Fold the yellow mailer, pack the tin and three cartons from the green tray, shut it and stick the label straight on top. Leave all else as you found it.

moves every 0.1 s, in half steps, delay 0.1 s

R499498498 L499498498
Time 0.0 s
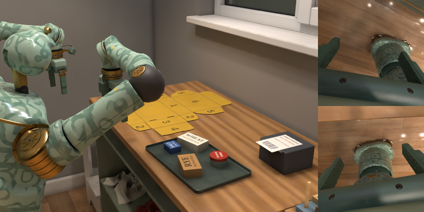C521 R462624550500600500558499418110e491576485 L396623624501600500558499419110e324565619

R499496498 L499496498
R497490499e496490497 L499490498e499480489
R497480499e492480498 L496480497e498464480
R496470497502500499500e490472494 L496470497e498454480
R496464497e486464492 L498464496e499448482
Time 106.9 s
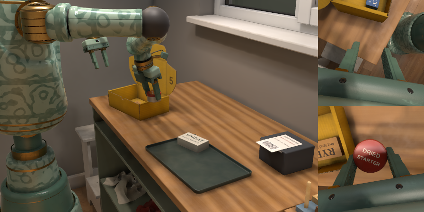C521 R492627610520597516563499422054e495546536 L433617678526591468423500436043e346561706

R501502614
R484502600
R468502588
R458504582
R455504580501500502500
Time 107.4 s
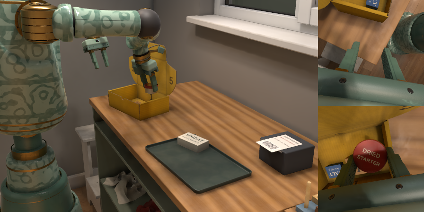C521 R486629637520597516563500422054e487550561 L433617678526591468423500436043e346561706

R454502578
R454504578
R454504578
R457502571
R474500544
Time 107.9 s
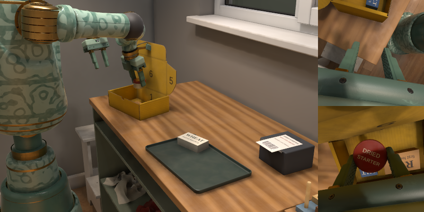C521 R473630658520597516563500422054e471555581 L433617679526591468423500436043e346561706

hold
R504500500
R504500498
R500504500500500500490
R502534499
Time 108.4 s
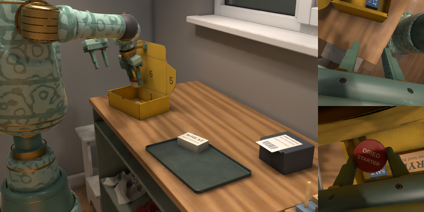C521 R472630660520597516563500422054e469556583 L433617679527591468423500436043e346561706

R502566499e481536508
R502578499
R502574499
R501556497
R499536498502500499510
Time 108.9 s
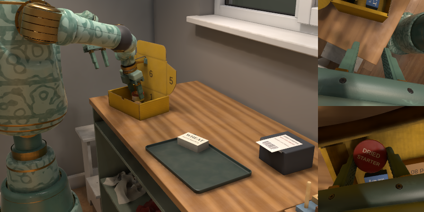C521 R472649660520597516563500422054e463567585 L433617679527591468423500436043e346561706

R499518498502500499508
R499508498500500500500
hold
R500490500
R500452500
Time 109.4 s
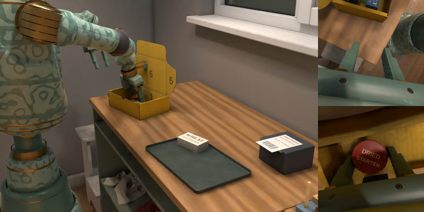C521 R472651660520597516563500422062e462569585 L433617679527591468423500436043e346561706

R501412497
R503396489e548426483
R506402474500500500510
R517436436
R530472397498500501511
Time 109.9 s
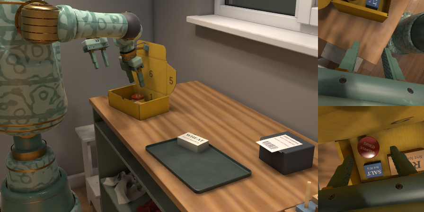C521 R474628654521596517563500422072e476552576 L433617679527591468423500436043e346561706

R537490380498498501500
R538494377498498501509
R536494378
R536494378498500501508
R535496376e531482385
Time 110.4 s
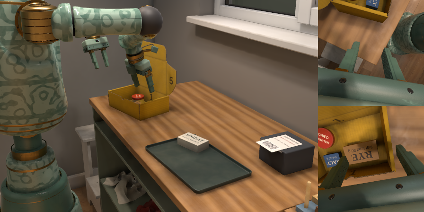C521 R484626621520596517564500423097e493546547 L433617679527591468423500436043e346561706

R536496378500498500508e522482381
R536496378
R538496377498500501505
R543498379497500499500
R548502383497498499500
